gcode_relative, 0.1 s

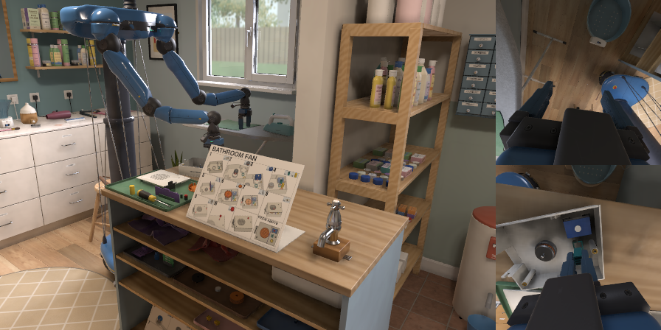R 570 -34 71, 0 -1 -100, 99 17 0, 15. L 391 624 121, 0 0 -100, 0 -100 0, 94. Base. Camera 1594 -1594 639, -45 84 -30, 88 47 2

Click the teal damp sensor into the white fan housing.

T1 G91 G1 X0.1 Y0.1 Z-7.0 A0.2 B-0.1 C-0.2 S0.0
